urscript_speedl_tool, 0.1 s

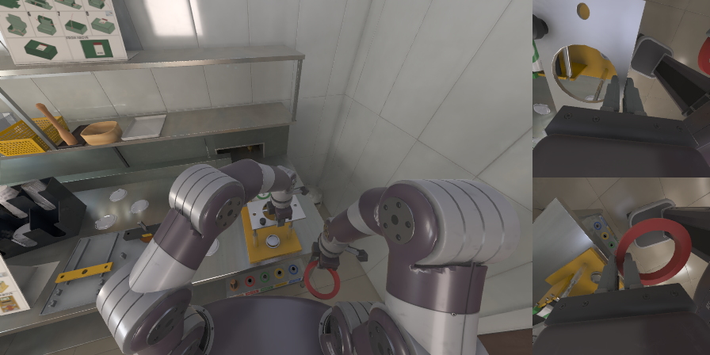R 190 638 238, 1 100 1, -15 1 -99, 14. L 50 580 366, 1 100 1, 24 1 -97, 12. Base. Camera 881, 0 69 72, 100 0 0

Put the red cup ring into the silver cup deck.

speedl(in_tool([0.000, 0.000, 0.000, 0.00, 0.00, 0.00]), a=5) # right
rq_move(254) # right
speedl(in_tool([-0.020, 0.017, 0.055, 0.16, -0.09, 0.00]), a=5) # left
rq_move(254) # left
set_base([0.000, 0.000, 0.00])
